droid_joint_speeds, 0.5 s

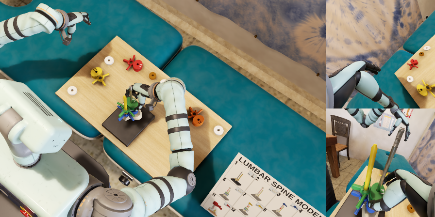R joints 49 25 -39 85 113 -93 10, 423 2 881, -46 12 -88, 26 97 0, 28, tips 13 11 105, 13 66 105, 5 38 53. L joints 34 56 -11 125 86 -117 83, 470 275 1007, 0 0 -100, -100 0 0, 81, tips 13 10 103, 18 -89 104, 3 -89 105. Torso joints 262. Camera -39 -423 2339, 33 21 -92, 62 -78 4

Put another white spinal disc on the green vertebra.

[0.04, 0.00, 0.01, -0.05, 0.04, -0.02, -0.01, 0.52, 0.000, -0.022, 0.000, 0.000, 0.025, 0.000, 0.000, -0.003, 0.014, 0.00, 0.00, 0.00, 0.00, 0.00, 0.00, 0.00, 0.00, 0.000, 0.000, 0.000, 0.000, 0.000, 0.000, 0.000, 0.000, 0.000, 0.000]
